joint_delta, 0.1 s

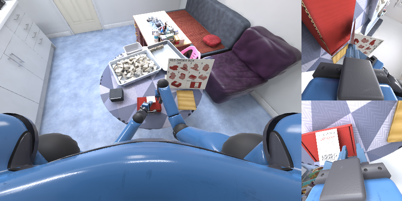R joints -18 15 90 -2 -101 14, 520 -82 135, 7 -1 -100, 6 -100 1, 30. L joints -31 -15 104 -10 -29 115, 477 0 141, 78 -37 -49, 53 1 85, 0. Torso joints 740. Base. Head 0 62. Camera 96 1 897, 47 0 -88, 0 -100 0

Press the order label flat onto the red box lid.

R475563399507513527500 L481488464426555575501 B500500500
